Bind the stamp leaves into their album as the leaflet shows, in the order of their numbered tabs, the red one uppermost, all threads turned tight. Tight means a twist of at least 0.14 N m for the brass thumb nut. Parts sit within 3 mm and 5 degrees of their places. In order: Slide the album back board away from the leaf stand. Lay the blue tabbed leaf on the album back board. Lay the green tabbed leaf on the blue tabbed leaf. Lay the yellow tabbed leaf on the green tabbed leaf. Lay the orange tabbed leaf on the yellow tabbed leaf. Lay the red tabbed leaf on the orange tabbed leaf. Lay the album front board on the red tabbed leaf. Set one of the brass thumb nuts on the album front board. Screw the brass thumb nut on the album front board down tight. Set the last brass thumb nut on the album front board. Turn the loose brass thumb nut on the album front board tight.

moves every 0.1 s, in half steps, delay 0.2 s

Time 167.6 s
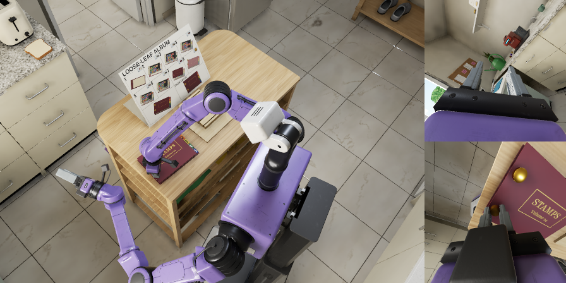C560 R455855413500600500521500598021e515744432 L372809393410480538496593537052e458812297

R497504502500612500500e498494461
R497504502500572500500e499500488
R500504503500566500500
R500504503500574500500e498502491
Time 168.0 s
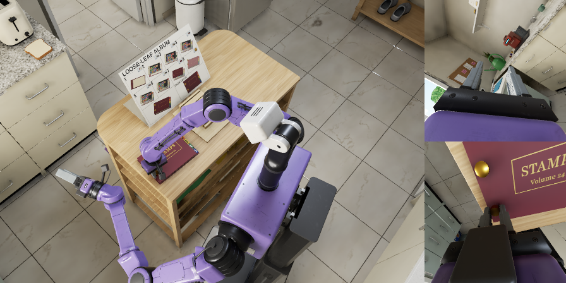C560 R455855413500600500579500562021e514742423 L371809393410480538496593537052e458812297

R500504503502562499500e499502498
R500504503502562499500
R500504503500558500500e498502494
R500504503500544500500
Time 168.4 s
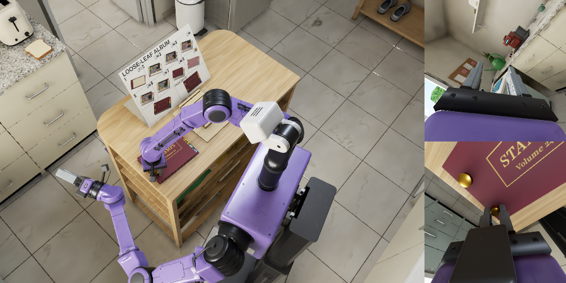C560 R455855413500600500598500520021e514742421 L371809393410480538496593537052e458812297

hold
hold
hold
R501502502502450499510e500510546
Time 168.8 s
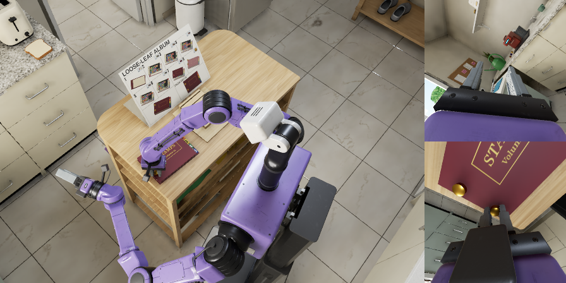C560 R455855413500600500600500495021e514742420 L371809393410480538496593537052e458812297

R501504502502400499500e499518571
R500502503500368500500
R500500503500362500500
R500498500500362500500e502524556
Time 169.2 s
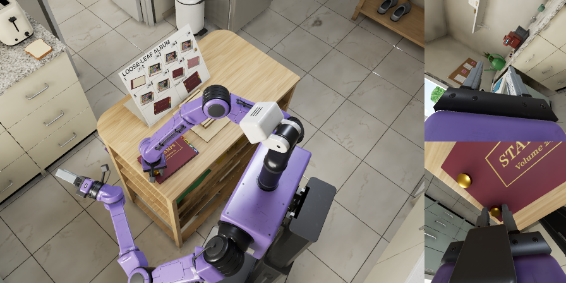C560 R455856413500600500595500533031e514743427 L371809393410481539496593537052e458812297

R500498497500362500500
R500498500500362500500
R500500503500362500500
R500500500500364500500
